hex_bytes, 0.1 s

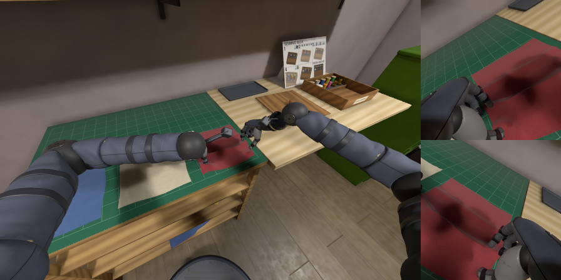R 155 455 440, -19 97 -12, -49 1 87, 22, tips 15 21 125, 15 73 126, 7 44 74, -10 40 66, -22 39 60. L -28 456 364, 21 98 7, 34 -1 -94, 23, tips 15 -21 124, 15 -73 126, 7 -44 74, -10 -40 66, -21 -39 60. Base. Head 0 45. Camera 1306, 0 71 71, 100 0 0

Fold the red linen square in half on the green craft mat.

7EF876802800800800B608008218007FF7E18008008008008008008008008008007FB7877FF800800800B26800800800800800800800800800800800800800800800800800800800800
